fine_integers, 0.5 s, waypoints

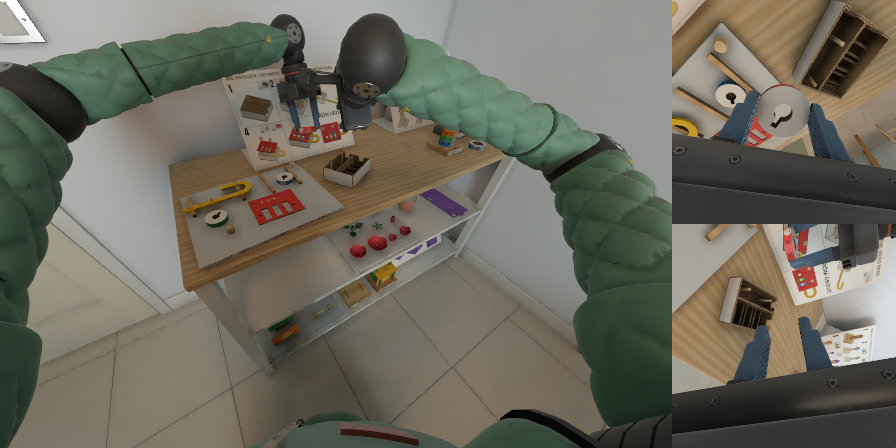R 674 -65 239, 80 9 -59, 58 12 80, 32. L 837 23 158, -20 -16 -97, -35 -91 23, 53. Base. Camera 146 -5 410, 72 -6 -69, -8 -100 0
67409,-6468,23928,15254,17960,8641,3177,83717,2331,15757,28757,-5597,-2480,5279,0,0,0

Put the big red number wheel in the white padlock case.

69426,-6112,22352,15235,17974,8704,3177,76356,-5652,19022,28013,-4382,-5134,4791,-15,16,21
